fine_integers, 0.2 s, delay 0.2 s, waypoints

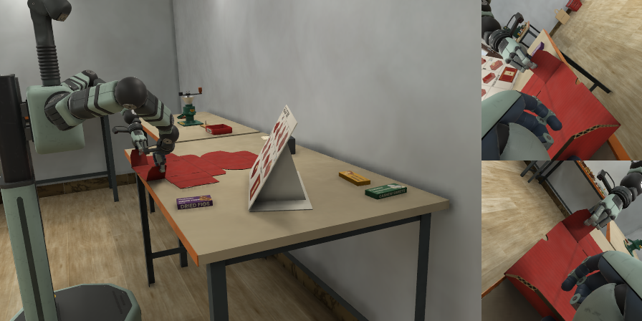R 375 -142 46, 0 17 -98, -1 98 17, 20, tips 14 16 90, 14 61 91, 5 37 62, -9 34 55. L 366 132 47, 1 -16 -99, -2 99 -16, 20, tips 13 -17 90, 14 -61 91, 5 -36 63, -8 -34 56. Base. Camera -33 -1718 470, 42 87 -25, 90 -44 -5
37538,-14197,4599,184,-31259,-2744,2007,1412,1624,9045,1392,6127,9125,467,3655,6223,-887,3357,5532,36597,13245,4746,-262,31215,-2582,1967,1342,-1661,9021,1383,-6134,9122,519,-3641,6252,-847,-3377,5561,0,0,0

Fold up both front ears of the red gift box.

37288,-12145,6015,-176,-31285,-2311,1957,1431,1664,9038,1372,6220,9145,495,3677,6197,-856,3361,5442,36717,10378,6095,112,31254,-2416,1958,1347,-1674,9012,1351,-6234,9166,517,-3641,6261,-847,-3406,5469,-18,38,3
